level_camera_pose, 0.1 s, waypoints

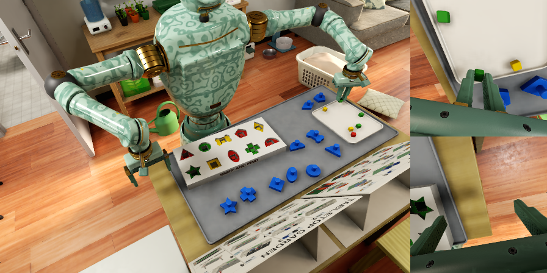R -241 667 460, 0 100 0, -88 0 -47, 110. L 550 727 866, 1 100 0, -100 1 1, 16. Base. Camera 789, -7 73 68, 100 9 0
R440667365500600500412500453110 L637682466501600500400501501016 B500500500

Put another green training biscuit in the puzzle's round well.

R440667365500600500411500454110 L625680462500600501400500500014
